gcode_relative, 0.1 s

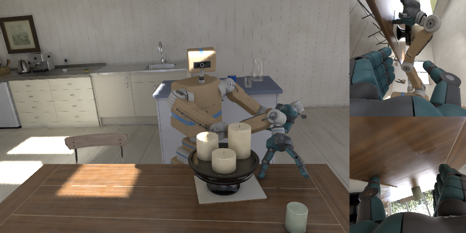R 815 -200 48, 45 -46 -77, 87 42 26, 156, tips 0 -96 181, 43 94 183, 14 94 183, -14 94 183, -43 94 183. L 563 121 140, 7 -100 -5, 2 -5 100, 84, tips 0 57 180, 43 -53 184, 14 -53 184, -14 -53 184, -43 -53 184. Camera 1375 -1186 736, -76 55 -34, 61 79 -7

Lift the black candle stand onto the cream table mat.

T1 G91 G1 X-1.9 Y-4.5 Z-0.6
T2 G91 G1 X0.2 Y-0.4 Z-0.1 A0.0 B0.0 C0.0 S84.1
